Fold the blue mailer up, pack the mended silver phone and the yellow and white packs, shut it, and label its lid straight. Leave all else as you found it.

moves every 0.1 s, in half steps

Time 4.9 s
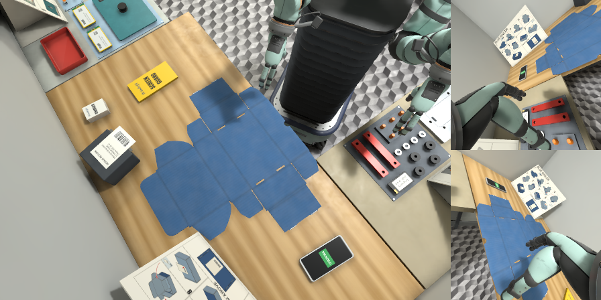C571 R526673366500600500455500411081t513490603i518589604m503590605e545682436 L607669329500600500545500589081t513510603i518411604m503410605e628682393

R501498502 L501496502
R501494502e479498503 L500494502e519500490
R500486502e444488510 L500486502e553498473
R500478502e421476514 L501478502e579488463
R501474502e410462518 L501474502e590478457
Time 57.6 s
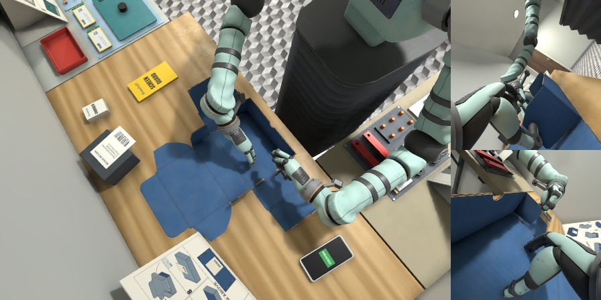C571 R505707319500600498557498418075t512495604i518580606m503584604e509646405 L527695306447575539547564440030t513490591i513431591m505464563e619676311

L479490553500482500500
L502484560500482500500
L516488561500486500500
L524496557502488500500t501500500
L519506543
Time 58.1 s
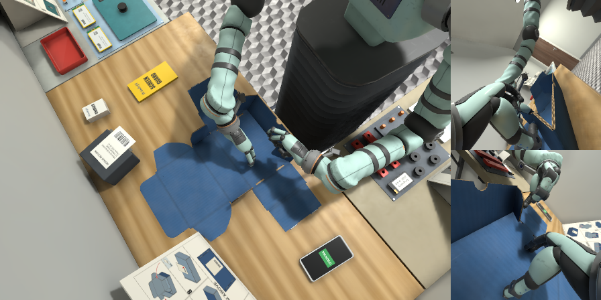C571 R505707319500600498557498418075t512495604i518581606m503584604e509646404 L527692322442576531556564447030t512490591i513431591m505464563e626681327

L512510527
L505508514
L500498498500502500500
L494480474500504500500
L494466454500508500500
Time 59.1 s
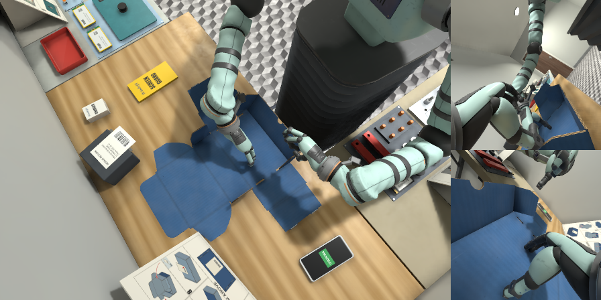C571 R505707319500600498557499418075t512495604i518581606m503584604e509646405 L536679315446576538549564441030t513490591i513431591m505464563e631675314

hold
L498498500
L496498499500500500500
hold
L499500498
Lt500500501i500499502
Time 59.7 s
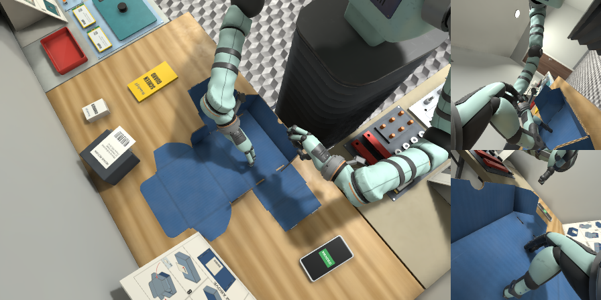C571 R505707319500600498557499418075t512495604i518581606m503584604e509646405 L537678315447576538548564440030t513490591i513431591m505464563e632675313

Lt501503506i500495507m500499509
Lt502510511i502487512m499492526
Lt499516512i504484511m498468540
Lt499517507i504488506m499450533
Lt499510502i504495502m500461518
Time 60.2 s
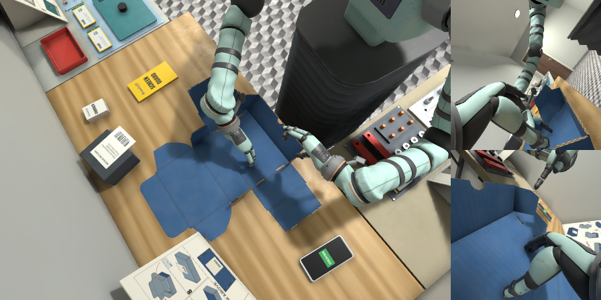C571 R505707319500600498557499418075t512495604i518581606m503584604e509646405 L537678315447576538548564440074t513507604i516413605m503428605e632675313

Lt499505499i502497499m500476502
Lm500488499
Li500498499
Lt500498500i500500501m500499500
L491502494495498497500t500490501i500511501m500510500
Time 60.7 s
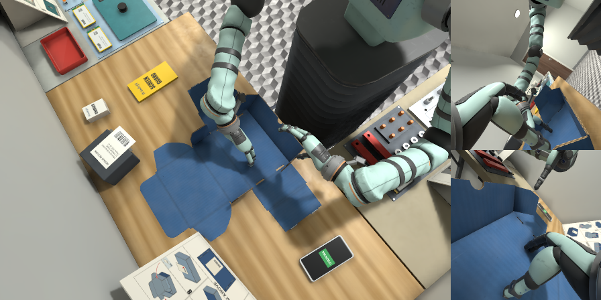C571 R505707319500600498557499418075t512495604i518581606m503584604e509646405 L537678314447576538549564440081t512509603i518411604m503412605e632675313

L483506486487498493500t500484501i500517501m500513500
L478508480483498492500t500485500i500513500m500512500
L476508478481496492500t500487500i500510500m500512500
L476508478481496492500t500487500i500511500m500512500
L476510478482496490500t500493500i500512500m500512500
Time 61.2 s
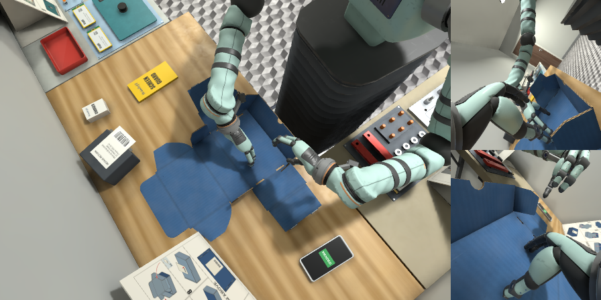C571 R505707319500600498557499418075t512495604i518581606m503584604e509646405 L531681309453585523555549432043t512488604i518433605m503432605e627673307

L476510480482496490500t500495500i500505500m500505500
L476508480481496492500t500497500i500504500m500505500
L476508478481496492500t500497500
L476510478482496490500t501500500i500501500m500501500e474496490
L476510480482494490500t501491499i500507499m500503499e473496492
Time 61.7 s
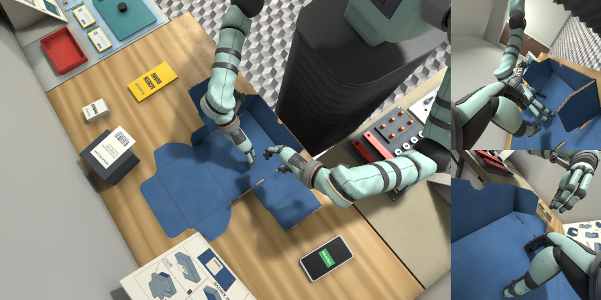C571 R505707319500600498557498418075t512495604i518581606m503584604e509646405 L525684303460592507561532428033t513484604i517438605m503438605e621671303

L476510480481496492500t500498500i500501500m500501500
L476510480479496491500t500493499i500504499m500503499
L474510480479496491500t499502501i500497501m500500501
L476510480481496492500
L476510480481496492500
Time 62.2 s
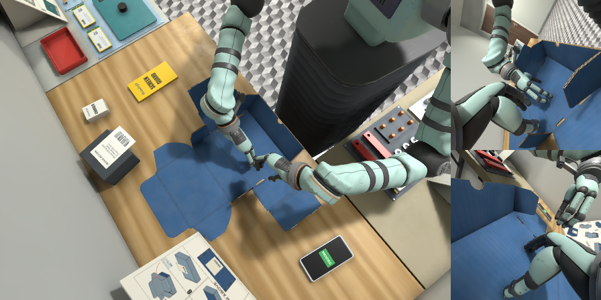C571 R505707319500600498557499418075t512495604i518581606m503584604e509646405 L519687296468594489566513426029t512481605i518439606m503439605e614669299

L476510480482496490500i500499500
L476510478482496490500
L471510477485496492500
L461510472e459494501
L452510468e452492503
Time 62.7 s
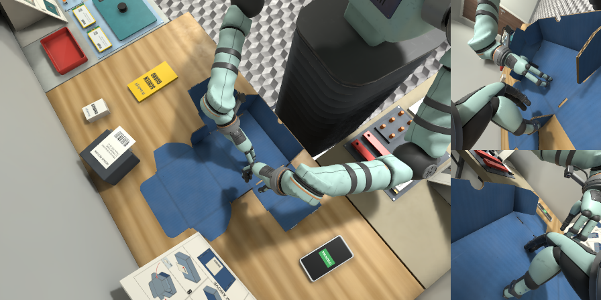C571 R505707319500600498557499418075t512495604i518581606m503584604e509646405 L511691289475594477568500427030t512482605i518439606m503439606e605666297

L450510466e449488500
L463506475
hold
L497498497
hold
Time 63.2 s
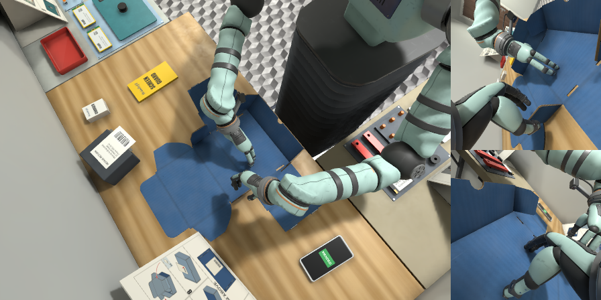C571 R505707319500600498557499418075t512495604i518581606m503584604e509646405 L505692285475594477568500427030t512482605i518439606m503439606e597664297

Lt500498500i500501500m500501500
L498512500i500502500m500502500
L498530500t500498500i500501500m500501500
L498538500t500497500i500501500m500501500
L498536500t501492498i500505499m500503499
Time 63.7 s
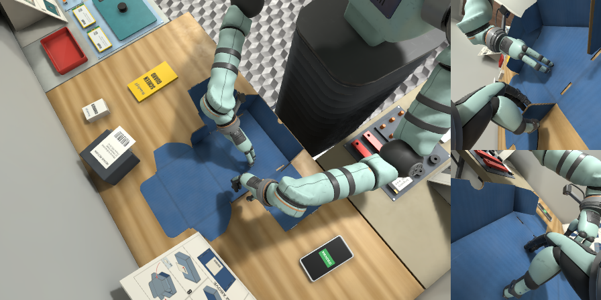C571 R505707319500600498557499418075t512495604i518581606m503584604e509646405 L505698285475594477568500427026t513479605i517440605m503441606e597665299

L500526500t500498500i500503500m500503500
Lt500494498i500504499m500502499
Lt500502500i500500501m500501500
hold
Lt500499501i500504500m500504500
Li500507499
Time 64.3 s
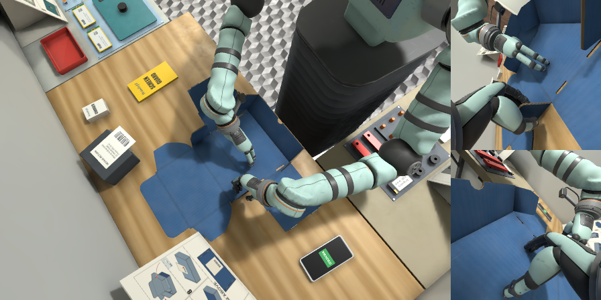C571 R505707319500600498557499418075t512495604i518581606m503584604e509646405 L505701285475594477568500427020t513477604i517443606m504444605e597666300

Lm500505500
Lt500495500i500505500m500504500
Lt500495500i500504500m500504500
Lt500495500i500504500m500505500
Lt500495500i500505500m500505500
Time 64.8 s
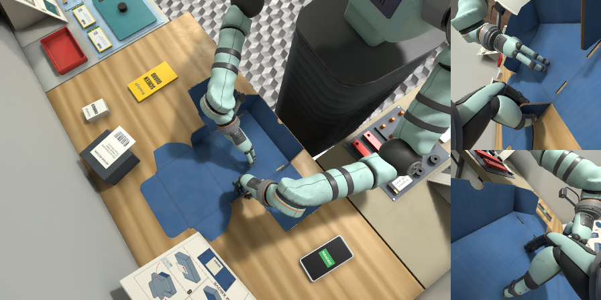C571 R505707319500600498557499418075t512495604i518581606m503584604e509646405 L505701285475594477568500427006t513470605i517452605m504451605e597666300

Lt500495500i500504500m500505500
Lt500495500i500505500m500505500
Lt500492497i500504498m500502499
Lt502479490i499512494m500506496
Lt504468481i498519488m501510493
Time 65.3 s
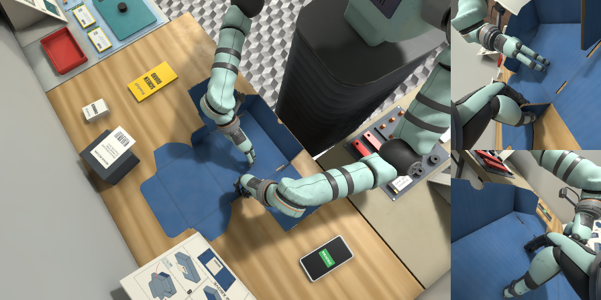C571 R505707319500600498557499418075t512495604i518581606m503584604e509646404 L505701285475594477568500427000t513467605i518456605m503454605e597666300

L500498500500502500500t505467480i498521488m501511493
L502494500m501512494
L505492503
L509490506498502500500i498521488
L513488507m496512494
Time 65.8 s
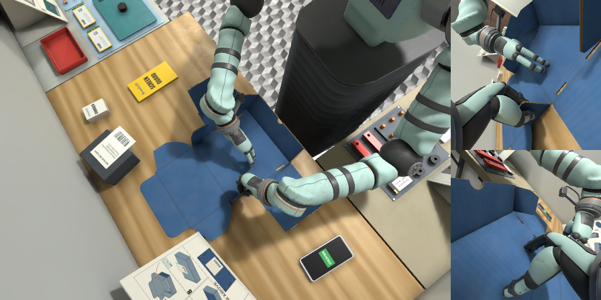C571 R505707319501600499557498418075t513495604i518581606m503584604e509646405 L505700286474594477567500426000t513465604i518456605m508455605e598666300

L518488510500504500500
L520490513
L519492515500504498500
L521492515502504499500
L523496518502504499500
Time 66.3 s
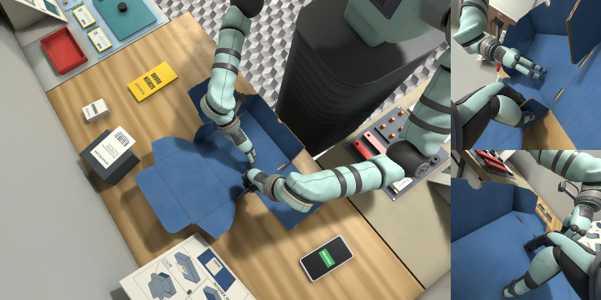C571 R505707319501600499558499418075t513495604i519581606m504584604e509646405 L510698289473594477565500424000t512465604i517457605m507455604e602667299

L523500518500504498500t508468481
L523504518500504498500
L523508518502504499500e518510510
L523512518502504499500
L521516515501504496500
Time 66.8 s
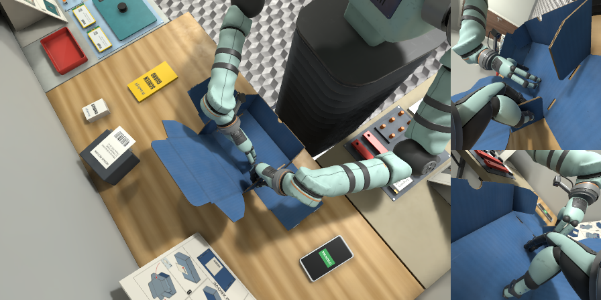C571 R505707319500600499558499418075t512495604i519581606m504585604e509646404 L514698292472594478563501422000t511465604i517457605m507456604e608669301

L521520515501504496500t510468480m497511494
L518522512501504496500
L514520511500504498500
L508516508
hold
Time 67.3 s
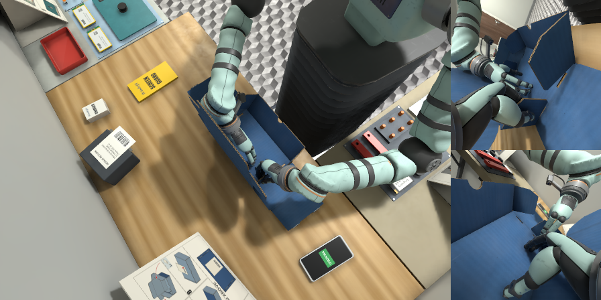C571 R505707319500600499557499418075t512495604i519581606m504585604e509646404 L518702295471593478560500420000t512466604i517457605m507456603e611671303

hold
R497520505
R500496510 L502508500t511467480
R503468515504500501500
R507440516502498500500
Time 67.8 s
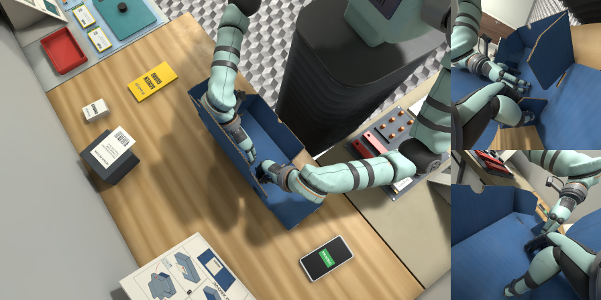C571 R505704320500600500557500418073t512497605i518582606m503583605e506646407 L518702295472594479560500420000t513466604i517457605m507456603e612671303

R506430518500498500500t501502500i500498500m500497500e462478532
R503438530494502501500t501508500i500493500m500492500e458484548
R498448545489504504500t500511500i500489500m500488500e459498569
R495456556486506505500t500511500i500490500m500488500
R494458560486508505500t500511500i500490500m500488500
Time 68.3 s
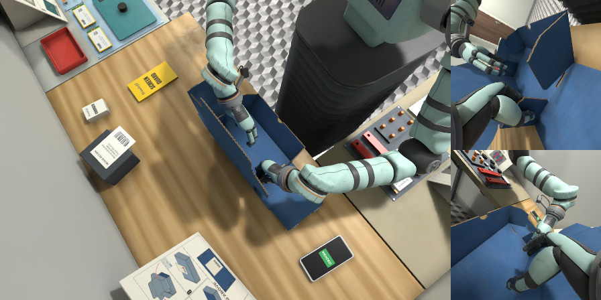C571 R505689329496600493555496417053t513506605i518572606m503572605e495644423 L518702295472594479560500420000t513466604i517457605m507456603e612671303

R494462560486508505500t500503500i500499500m500499500
R496470563488506506500t501515498i499491499m500495499
R499480567492506506500t500502500i500497500m500497500
R502488570495508505500t500506499i500495499m500496499 Lt511467479m498512494
R504492571497508505500t500497500i501500500m500499500
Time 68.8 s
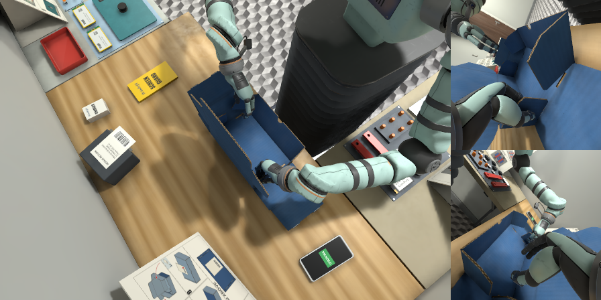C571 R504682346489598484550491414035t513516604i518564605m503565605e491644445 L518702295472594479560500420000t513466604i517457605m506456603e612671303

R503498566497508505500t500501500i500497500m500498500 Lm498510496
R501522541t500502500i500498500m500499500 Lm501505499
R499546514t501511498i499492499m500497500 Lm502503500
R500550500502500500500t500503500i500496500m500496500
R502542499t500502500i500497500m500496500 Lt510468480i498523487m501507497
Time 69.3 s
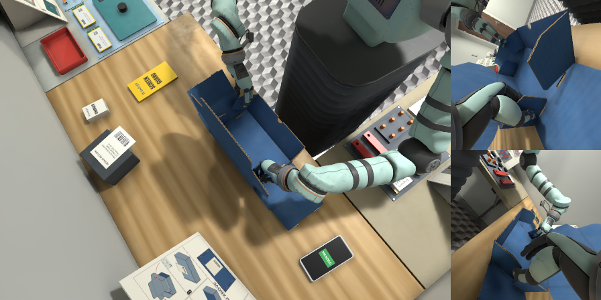C571 R504690355486597483547491412025t514523603i517558605m503562605e493649455 L518702295472594479560500420000t514465603i517455605m503455605e612671303

R504524501t499496501i500501500m500498500
Rt500509498i500493498m500497499 Lm501508496
Rt499500500i500499500m500499500
Rt500505499i500497500m500499500
Rt501513496i500492498m500495499
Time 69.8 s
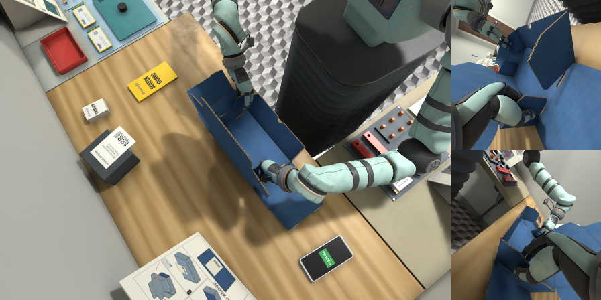C571 R504693355486597483547491412020t513524603i518556605m503559605e495650455 L518702295472594479560500420000t514465603i518455605m503455605e612671303

Rt500501501i500498501m500496501 Lt509469481m500509496
Rt500499502i500498501
Rt499497503i500500502m500497501
Rt500501501i500496500m500495500 Lm502507497
Rt500504500i500495500m500495500
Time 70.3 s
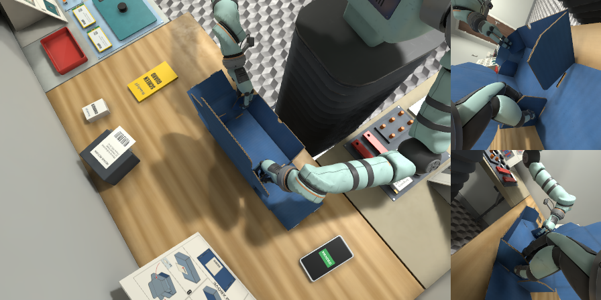C571 R504693355486597483547491412012t513527605i518551606m503553605e495650455 L518702295472594479560500420000t514465603i518455605m502455605e612671303

Rt500505500i500494500m500495500
Rt500505500i500495500m500495500 Lm501509495
Rt500505500i500494500m500495500
R500498500t500505500m500494500
R495500495500496500500t500505498i500496498m500498499
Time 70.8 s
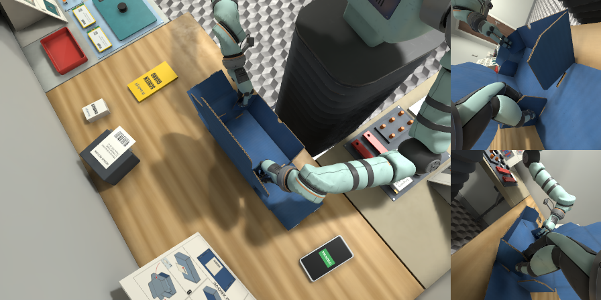C571 R504693355486597483547491412001t513532605i518545606m503545606e494650455 L518702295472594479560500420000t514465603i518456605m504455605e612671303

R490504489500492500500t502518492i499488494m501495497 L506506501500502500500
R485508484500488500500t504530483i498480489m501492494 L510506502498506508500
R482510479500486500500t505534480i497477487m501490494 L514504503496512518500
R482512479500486500500t504532481 L512504503495518523500
R486514482500486502500i497477487m500489494 L508506500494522525500
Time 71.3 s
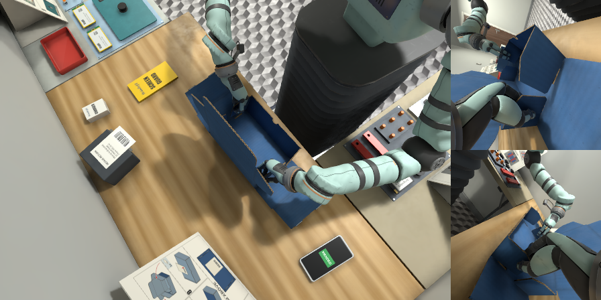C571 R500695350488598482556491418000t513535604i518544605m505545605e493649449 L520702296459589479552504415000t515465603i518455605m504455605e616672305

R489514487500490502500t505531481m500488493 L506506499496526526500
R492510492500492502500 L504506499496524526500t507470482i497524486
R495506497 L504506501498514528500
L504508501497502530500e516522545
L504508501497488522500e515524551
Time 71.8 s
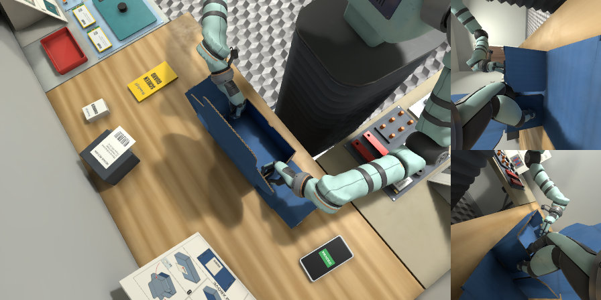C571 R498698348489598481561492421000t512535604i518543605m501545605e494649445 L520702295435574484537513408000t515464603i518455605m504455605e620675311

L501506502499480514500
L499506504500476510500
L501506502498476510500t507471483m501511494
L501506502497476512500
L501506502497478514500m500513492
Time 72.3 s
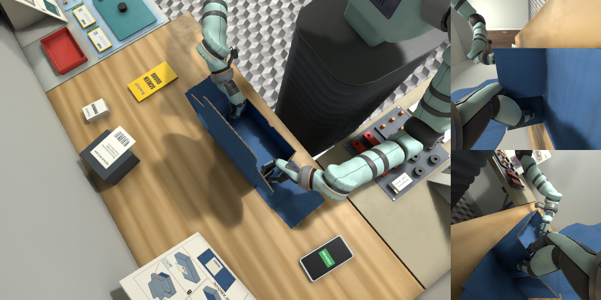C571 R498698349489598481561491421000t512535604i518543605m501545605e494649445 L520702296432567471552516416000t514464603i518455605m505454606e624680323

Lm498515490
hold
L500506498498498501500m500513492
hold
Lm501512493
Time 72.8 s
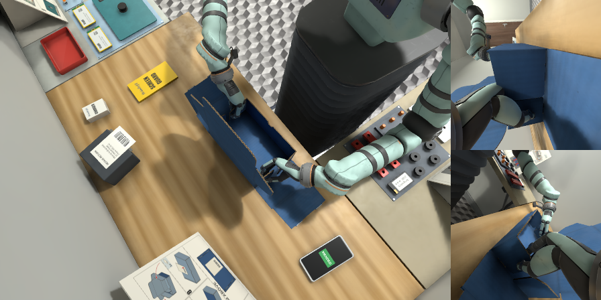C571 R498698349489598481561491421000t512535604i518543605m501545605e494649445 L520702296432564465558518420000t513464603i518456605m501454606e624681327

Lm503510494
Rt502517493i498488495m502494497
R502500500t499500500i500499500m500499500
R502476500t500499500i501501500m500501500 Lm502512493
R500436500t501499500i502501500m500502500
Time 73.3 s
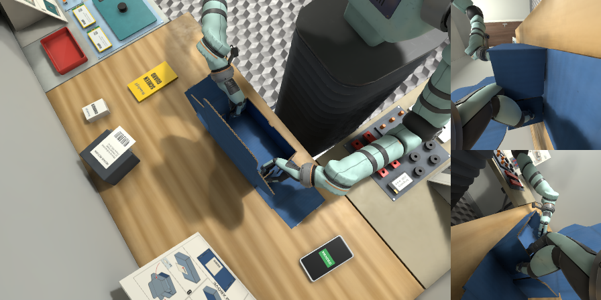C571 R498694349489598481561492421001t512532605i518545606m501545605e493648445 L520702296432564465558518420000t513464603i518456605m501454605e625681327

R486414509496500501500t501499499i501502499m500503499
R463416524490500500500t500498499i500502499 Lm503509495
R446428539486502497500t500496500i500504499m499505500
R440438547484504496500t500491500i500510500m500509500 Lm504511494
R441452560483508494500m501508501 Lt508471483m503512493
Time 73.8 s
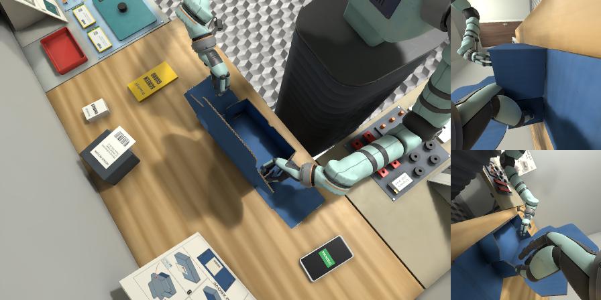C571 R486674357490595470559482421014t513526604i519552605m500553605e488639456 L520702296432564465558518420000t513465604i518456605m504454606e625681327

R442470571483516492500t500494500i499506500m502506500 Lm502513492
R443488575484522490500t500499500i499500500m502500500 Lm499515491
R448506572482524490500m502499500
R452518565481524492500 Lm500514492
R457528562481526492500
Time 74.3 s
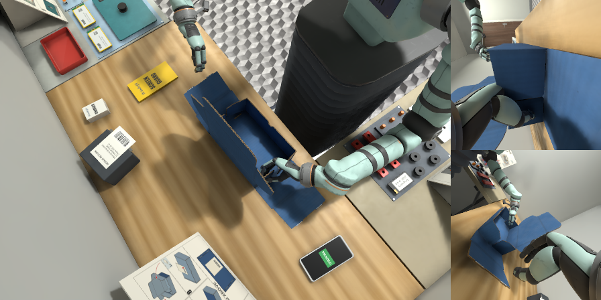C571 R471674376490590457540463416018t513524604i518554605m503555605e495642476 L520702296432564465558518420000t514465604i518456605m504454605e625681327

R469524546485522492500
R487512522
R497502503
hold
hold
hold
